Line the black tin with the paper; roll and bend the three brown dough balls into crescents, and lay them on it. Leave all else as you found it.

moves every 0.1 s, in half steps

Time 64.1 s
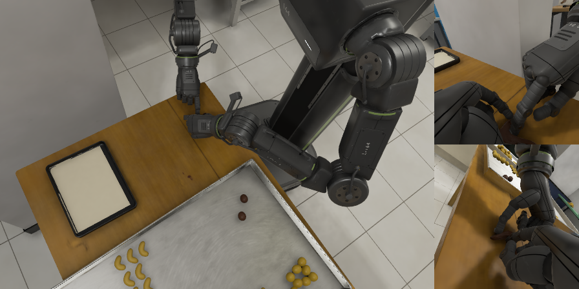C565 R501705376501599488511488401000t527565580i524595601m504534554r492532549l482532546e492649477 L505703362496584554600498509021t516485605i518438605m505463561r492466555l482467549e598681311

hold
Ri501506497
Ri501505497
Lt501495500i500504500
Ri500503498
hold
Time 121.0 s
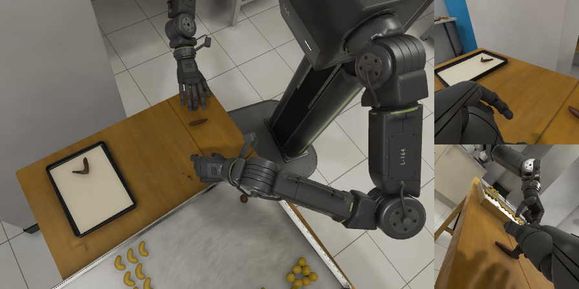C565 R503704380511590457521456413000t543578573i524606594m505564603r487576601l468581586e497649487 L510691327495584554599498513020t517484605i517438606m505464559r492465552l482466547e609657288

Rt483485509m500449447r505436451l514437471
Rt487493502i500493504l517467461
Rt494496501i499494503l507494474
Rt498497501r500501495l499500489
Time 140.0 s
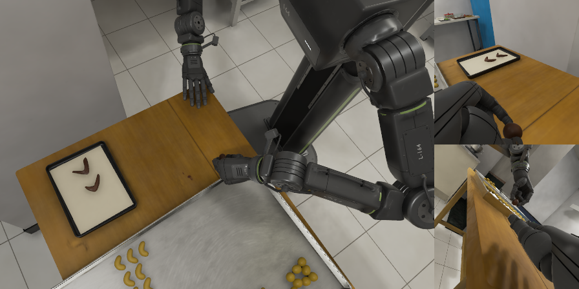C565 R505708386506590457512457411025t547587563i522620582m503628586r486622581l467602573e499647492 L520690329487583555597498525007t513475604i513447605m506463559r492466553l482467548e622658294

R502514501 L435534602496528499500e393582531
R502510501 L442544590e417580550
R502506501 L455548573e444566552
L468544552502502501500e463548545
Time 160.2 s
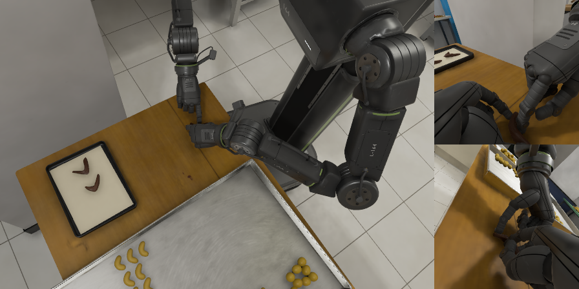C565 R501705370502599488515488402000t528566579i524587603m505534554r492532549l482531546e491652471 L507703355494584554599498514021t516484605i517438605m505463559r492466553l482467548e602679309

Ri501511496
R503500497i501511496
Ri501511495
Ri501511495
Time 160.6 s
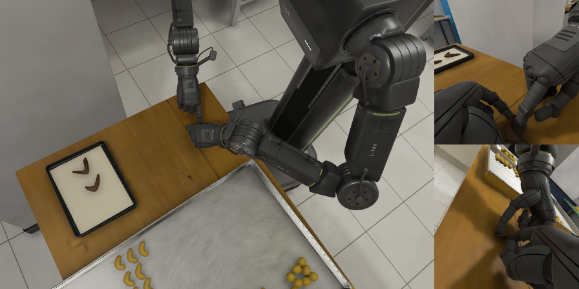C565 R502705370502599488515488402000t528566579i524592602m505534554r492532549l482531546e491653470 L507703355494584554599498514021t516484605i517438605m505463559r492466553l482467548e602679309

hold
hold
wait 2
Ri500506498 L503500503t501497500i500503500
Ri500505498
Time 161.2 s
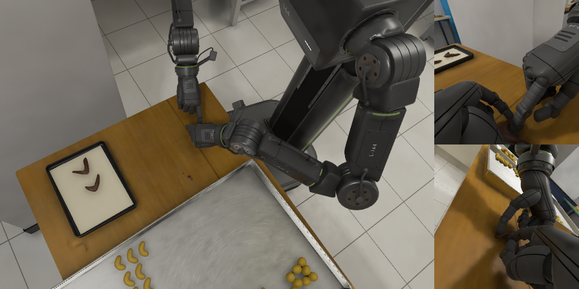C565 R502705369502599489515488402000t528566579i525596601m505534554r492532549l482531546e491653470 L507703355494584554599498514020t516484605i518439605m505463559r492466553l482467548e602679309

Ri499504498
hold
Ri499502499
hold
Ri500501499
R500498500i500501499
hold
Ri500501500 Lt501499500
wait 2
R500498506i499501500
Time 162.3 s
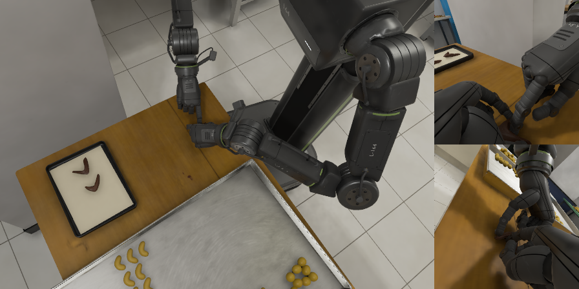C565 R501705369502599488515488402000t528566579i525594601m505534554r492532549l482531546e491653470 L507703355494584554599498514018t516482605i518440606m505463559r492466553l482467548e603679309

R501498511
R499498520i499500500
R496496529
R497492534i500498500 L502494501
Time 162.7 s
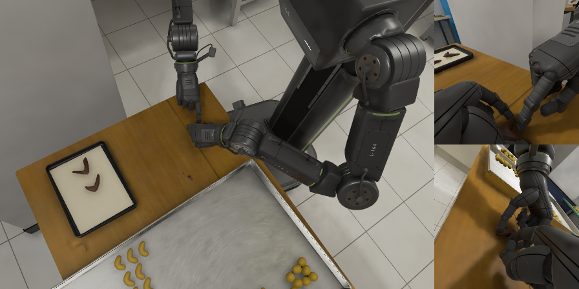C565 R501705373502599488515488402000t528566579i524594602m505534554r492532549l482531546e491652473 L507703355494584554599498514018t517482605i518440606m505463559r492466553l482467548e603679309

R497486537 L502488501
R497478537 L502478501
R495472536 L500470500
R496472531 L500470500
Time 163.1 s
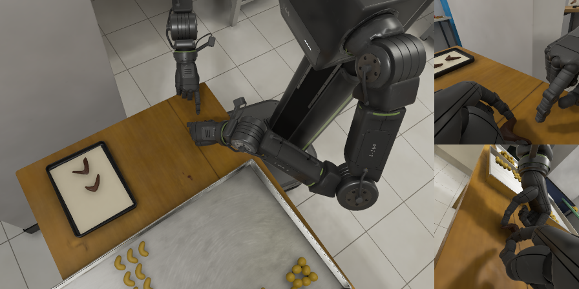C565 R500701379502599488515488402000t528566579i524592601m505534554r492532549l482531546e492648479 L507700355494584554599498514018t517482605i518440606m505463559r492466553l482467548e602679308

R499478523 L502476501
R499486513
R500494506 L503494500
hold
hold
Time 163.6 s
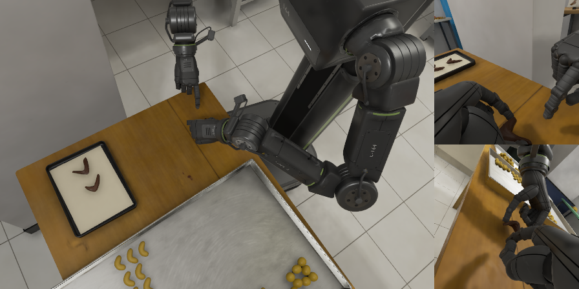C565 R500699381502599488515488402000t528566579i524592601m505534554r492532549l482531546e493646482 L507697355494584554599498514018t517482605i518440606m505463559r492466553l482467548e601678308

hold
R506502505490500499500 L489496491
R512506513480500499500 L477490477
R520514523467500495500 L456482459
R528518529456500493500 L441478443500498500500
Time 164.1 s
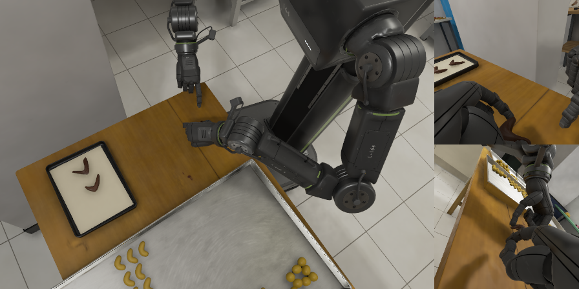C565 R501700383503598478515478404000t528566579i524592601m505534554r492532549l482531546e496646487 L503696352494584554599498514018t517482605i518440606m505463559r492466553l482467548e598677306

R526516528457502494500 L424478429500492500500
R518512521467504495500 L414482419497484500500
R511508512481502497500e504488514 L403488410496476499500
Re497490503 L397494402496468499500
